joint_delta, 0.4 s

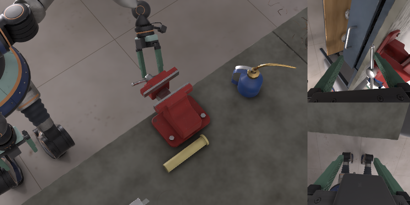R joints 115 9 -90 82 -66 97 -106, 411 9 999, 0 0 -100, 0 -100 0, 80. L joints 100 120 -118 96 141 -45 -133, 330 533 804, 73 -35 -59, 68 36 64, 80. Torso joints 237. Camera 1016 77 2232, -37 25 -90, 60 80 -3

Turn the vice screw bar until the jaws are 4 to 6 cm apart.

R501501501499501502499500 L464512418650468675518500 T498
